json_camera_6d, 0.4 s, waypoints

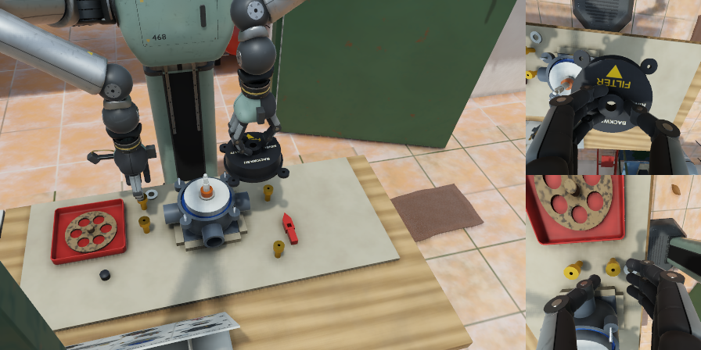R -314 30 1091, -5 67 74, -25 -72 64, 37, tips 0 -28 145, 23 27 146, 0 27 147, -23 27 147. L -20 -76 1006, -3 68 74, 96 -17 20, 34, tips 0 23 144, 23 -16 145, 0 -28 147, -23 -18 145. Base. Camera 930, 4 -68 -73
{"right": {"position": [-0.314, 0.030, 1.091], "rotation": [-0.966, 0.155, -0.206, -0.253, -0.722, 0.644], "gripper": 0.037, "thumb": [0.000, -0.028, 0.145], "index": [0.023, 0.027, 0.146], "middle": [0.000, 0.027, 0.147], "ring": [-0.023, 0.027, 0.147]}, "left": {"position": [-0.020, -0.076, 1.006], "rotation": [-0.262, -0.717, 0.646, 0.965, -0.172, 0.200], "gripper": 0.034, "thumb": [0.000, 0.023, 0.144], "index": [0.023, -0.016, 0.145], "middle": [0.000, -0.028, 0.147], "ring": [-0.023, -0.018, 0.145]}, "base": [0.000, 0.000, 0.000]}

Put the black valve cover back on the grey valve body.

{"right": {"position": [-0.315, 0.031, 1.091], "rotation": [-0.967, 0.152, -0.204, -0.250, -0.722, 0.645], "gripper": 0.037, "thumb": [0.000, -0.028, 0.145], "index": [0.023, 0.027, 0.147], "middle": [0.000, 0.027, 0.147], "ring": [-0.023, 0.027, 0.147]}, "left": {"position": [-0.118, -0.056, 0.966], "rotation": [-0.261, -0.717, 0.646, 0.964, -0.167, 0.204], "gripper": 0.019, "thumb": [0.000, 0.009, 0.140], "index": [0.023, -0.013, 0.145], "middle": [0.000, -0.009, 0.142], "ring": [-0.023, -0.015, 0.145]}, "base": [0.000, 0.000, 0.000]}
